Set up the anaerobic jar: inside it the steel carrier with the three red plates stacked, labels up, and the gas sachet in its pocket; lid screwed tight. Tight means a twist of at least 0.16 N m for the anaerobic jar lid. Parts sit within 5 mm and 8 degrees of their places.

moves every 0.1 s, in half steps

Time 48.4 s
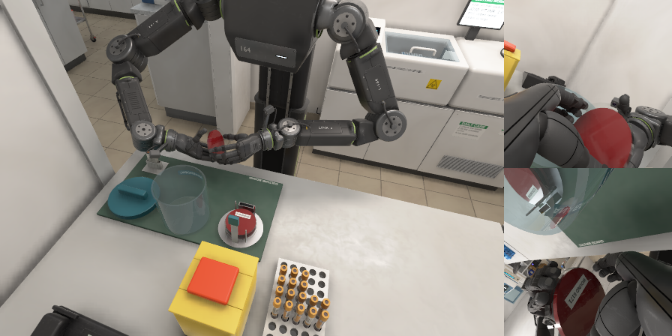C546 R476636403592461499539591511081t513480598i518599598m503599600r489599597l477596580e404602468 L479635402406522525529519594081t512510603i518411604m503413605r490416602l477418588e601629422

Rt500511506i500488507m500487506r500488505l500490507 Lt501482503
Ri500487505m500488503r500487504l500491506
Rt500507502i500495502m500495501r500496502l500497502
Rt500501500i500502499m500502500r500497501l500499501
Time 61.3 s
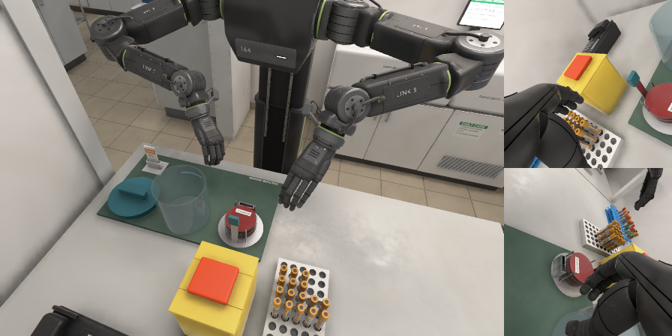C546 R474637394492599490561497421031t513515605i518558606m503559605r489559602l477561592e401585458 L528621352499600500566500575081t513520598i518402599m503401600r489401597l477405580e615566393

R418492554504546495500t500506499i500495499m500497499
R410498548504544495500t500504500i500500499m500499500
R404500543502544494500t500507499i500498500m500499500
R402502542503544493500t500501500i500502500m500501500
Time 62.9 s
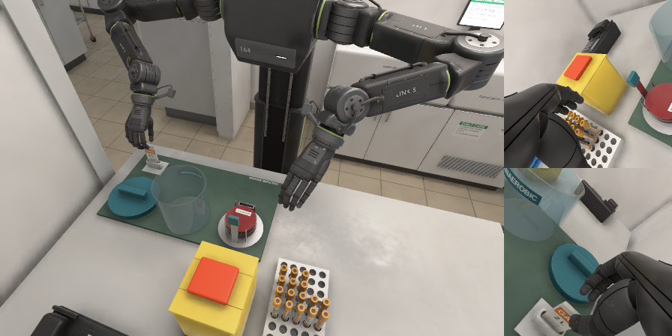C546 R422647416500600499480499402024t513521604i518558605m503558605r490558602l477560592e392579503 L528621352499600500566500575081t513520598i518402599m503401600r489401597l477405580e615566393

hold
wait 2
R503498500
hold
hold
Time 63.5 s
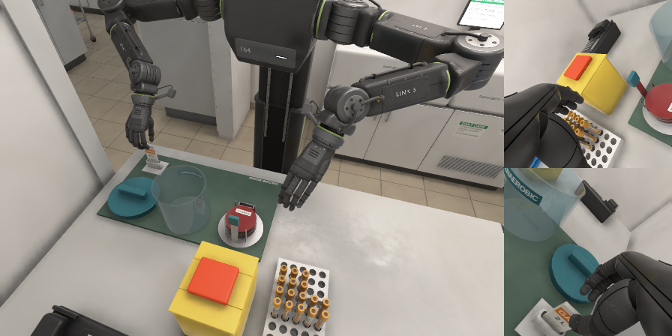C546 R422647416500600499480499402024t513521604i518558605m503558605r490558602l477560592e392579503 L528621352499600500566500575081t513520598i518402599m503401600r489401597l477405580e615566393

hold
R503508503
R503516503
R503528503
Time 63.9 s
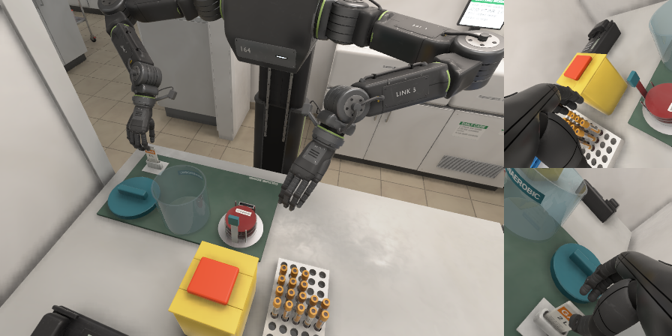C546 R422649416500600499480499402024t513521604i518558605m503558605r490558602l477560592e392580502 L528621352499600500566500575081t513520598i518402599m503401600r489401597l477405580e615566393

R503532503
R502532501
R500526503
R500516503
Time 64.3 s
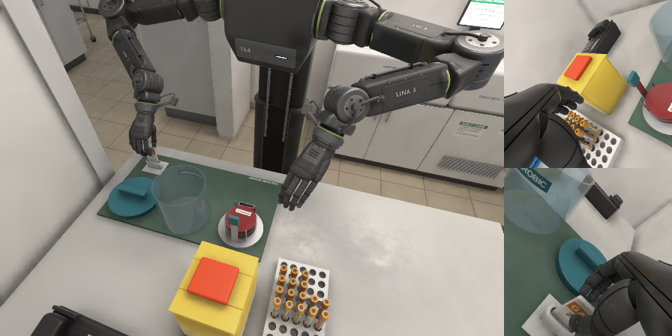C546 R423654416500600499480499402024t513521604i518558605m503558605r490558602l477560592e392582501 L528621352499600500566500575081t513520598i518402599m503401600r489401597l477405580e615566393

hold
hold
Rt500502500i500498500m500498500r500497500l500497500
Rt500504500i500496500m500496500r500495500l500495500
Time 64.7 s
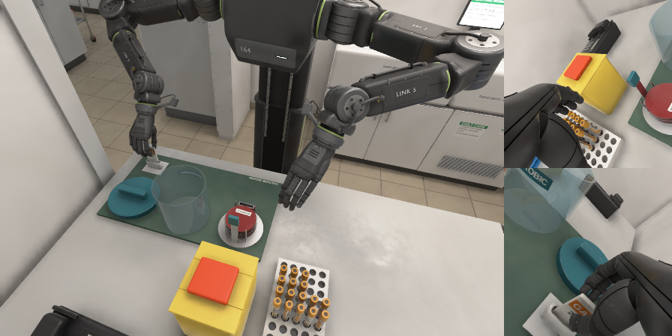C546 R423655416500600499480499402022t513522604i518557605m503557605r490557602l477558592e392582501 L528621352499600500566500575081t513520598i518402599m503401600r489401597l477405580e615566393

Rt500504500i500496500m500496500r500495500l500495500
Rt500504500i500496500m500496500r500495500l500494500
Rt500503500i500496500m500496500r500495500l500494500
Rt500503500i500496500m500495500r500495500l500494500
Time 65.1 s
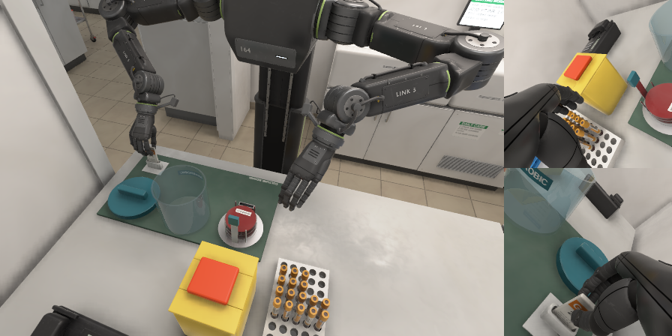C546 R423655416500600499480499402013t513526604i518551605m503552605r489550602l477550592e392582501 L528621352499600500566500575081t513520598i518402599m503401600r489401597l477405580e615566393

Rt500504500i500495500m500495500r500495500l500494500
Ri500495500m500495500r500495500l500494500
Rt500504500i500495500m500495500r500495500
Rt500504500i500495500m500495500r500496500
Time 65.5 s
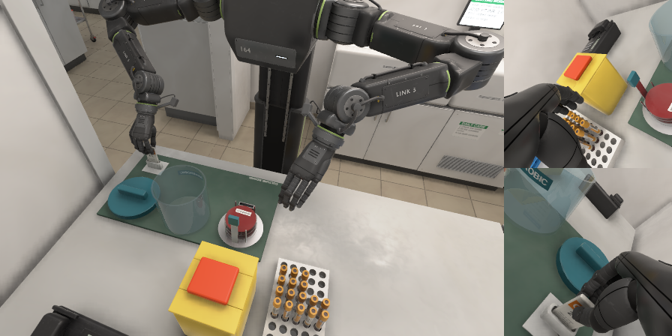C546 R423655416500600499480499402004t513529605i518546606m503546605r489544602l476544592e392582501 L528621352499600500566500575081t513520598i518402599m503401600r489401597l477405580e615566393

Rt500501500i500498500m500500499r500496500l501498499
Rt500506498i500497498m500500499
Rt501511496i500496498m500499499l500499500
Rt501513495i499494497m500498499r500498499
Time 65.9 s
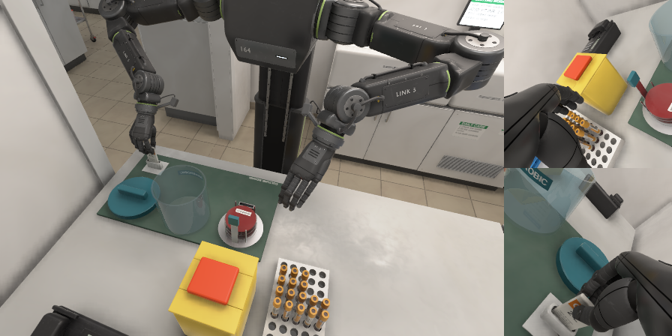C546 R423655416500600499480499402002t513531604i518546606m503545605r489542603l477543592e392582501 L528621352499600500566500575081t513520598i518402599m503401600r489401597l477405580e615566393

Rt500511496
Rt500511496i499492497m500497499r501497499l500499500
hold
hold
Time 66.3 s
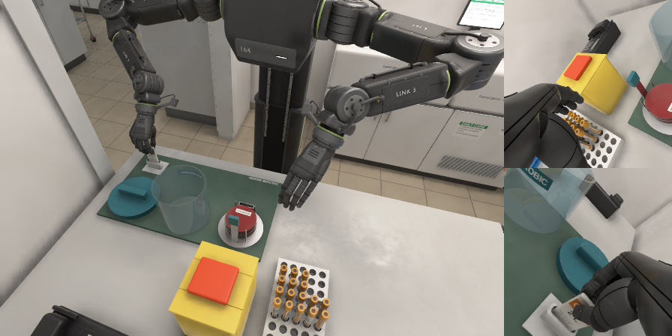C546 R423655416500600499480499402001t513531604i517546605m503544604r490541603l476542592e392582501 L528621352499600500566500575081t513520598i518402599m503401600r489401597l477405580e615566393

R502486501
R502472501
R502456501
R504442501
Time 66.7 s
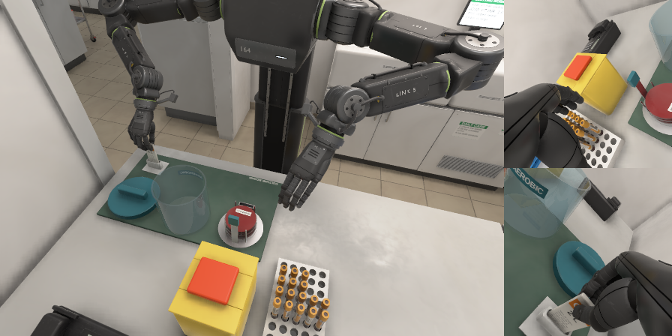C546 R423650416500600499480499402001t513531604i517546605m503544604r490541603l477542592e392581502 L528621352499600500566500575081t513520598i518402599m503401600r489401597l477405580e615566393

R518428494
R538424482e494484475
R570442464
R594466450500498500500
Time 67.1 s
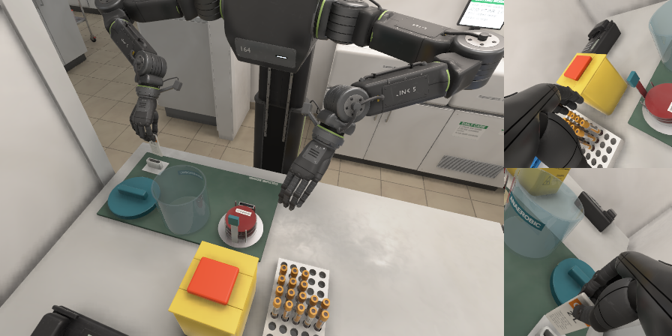C546 R431638412500600499480499402001t513531604i517546605m503544604r490541603l477542592e392579498 L528621352500600500566500575081t513520598i518402599m503401600r489401597l477405580e615566393

R612484441497496500500
R617488438
R619490439497496500500e534538363
R617490440e543524360
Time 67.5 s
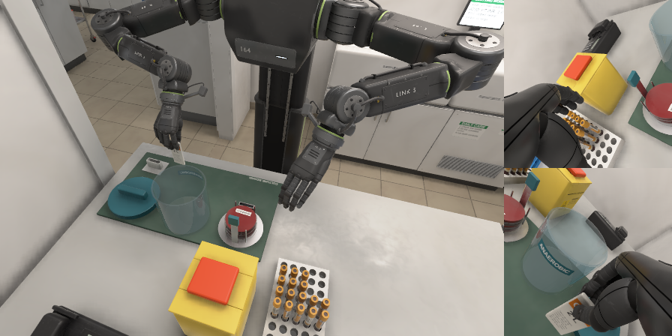C546 R451636401500600498482498402001t513531604i517546605m503544604r490541603l477542592e395586476 L528621352500600500566500575081t513520598i518402599m503401600r489401597l477405580e615566393

R617492440497496500500e551496356
R617494440e561470354
R615498441497496500500e573452358
R613502439e584444367
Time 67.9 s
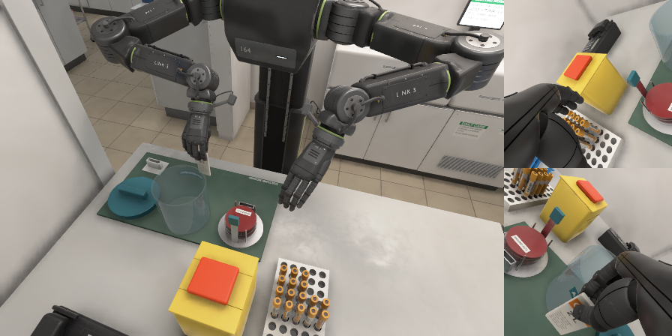C546 R472636390499600497484497401001t513531604i517546605m503544604r490541603l477542592e405583450 L528621352500600500566500575081t513520598i518402599m503401600r489401597l477405580e615566393

R612506441497496500500e595442379
R612508441e603440391
R608508443t499511496e615436402
R601508445497498500500e612452421
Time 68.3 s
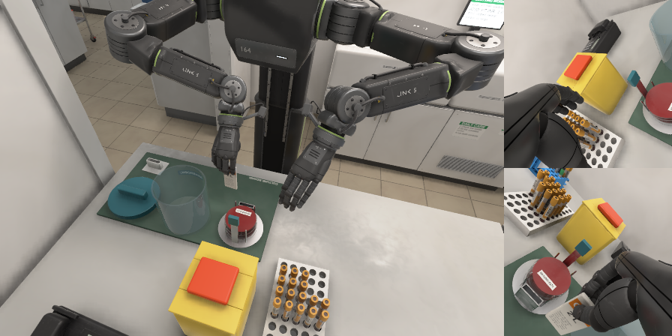C546 R491638379499600496486496401001t513531604i517546605m503544604r490541603l477542592e424572430 L528621352499600500566500575081t513520598i518402599m503401600r489401597l477405580e615566393

R579514453e590478446
R554520464498498499500
R527524476
R507524485
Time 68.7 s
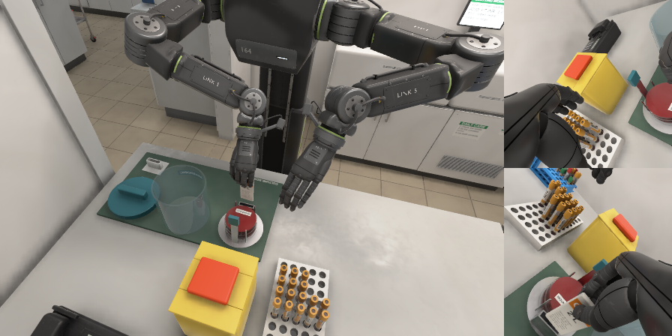C546 R501642372499600496487496401001t513531604i517546605m503544604r490541603l477542592e437571422 L528621352499600500566500575081t513520598i518402599m503401600r489401597l477405580e615566393

R499518494
hold
R499502502
hold
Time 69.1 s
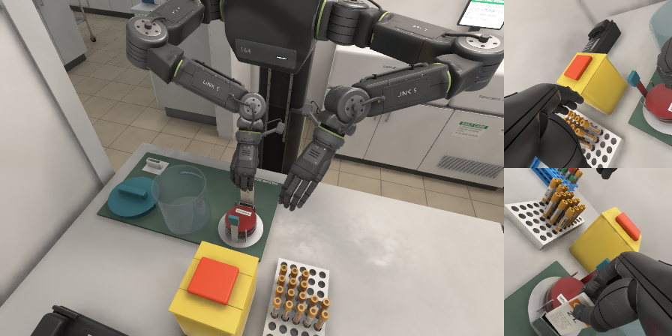C546 R501644371499600495487495401001t513531604i517546605m503544604r490541603l477542592e438573422 L528621352499600500566500575081t513520598i518402599m503401600r489401597l477405580e615566393

hold
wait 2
R497498503
Rt498510496
R497498503
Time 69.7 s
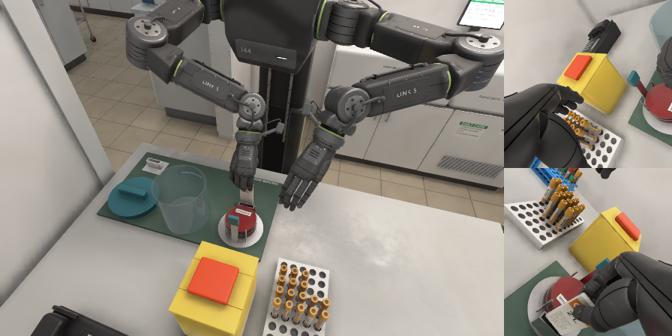C546 R500644371499600495487495401002t513531604i517546605m503544604r490541603l477542592e437573422 L528621352499600500566500575081t513520598i518402599m503401600r489401597l477405580e615566393

hold
hold
R499500502499496502500
R499502502499492502500
R499504502499490502500
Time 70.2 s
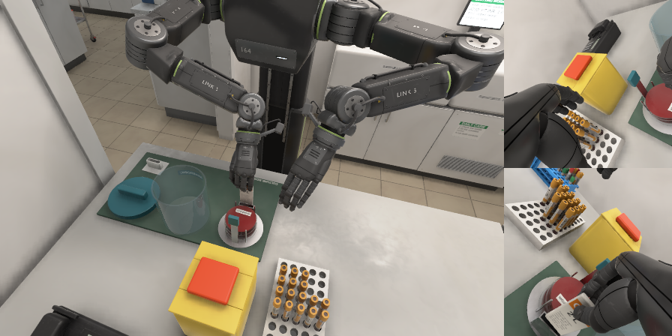C546 R500644371499600495489495401002t513531604i517546605m503544604r490541603l477542592e437573422 L528621352499600500566500575081t513520598i518402599m503401600r489401597l477405580e615566393

R499504502499492502500
R499504502500494500500
hold
R500500503
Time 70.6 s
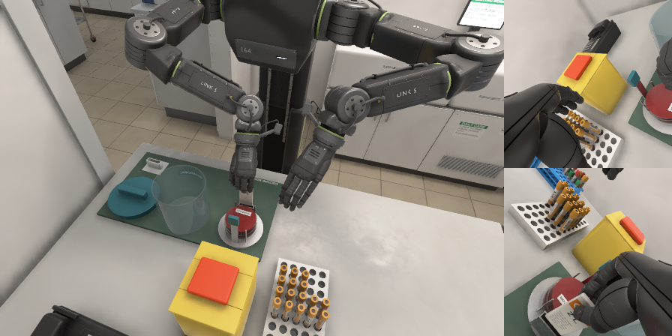C546 R500645371498600495493495400002t513531604i517546605m503544604r490541603l477542592e437573422 L528621352499600500566500575081t513520598i518402599m503401600r489401597l477405580e615566393

hold
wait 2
R500498503499502502500
R500498503500502503500
R500502503
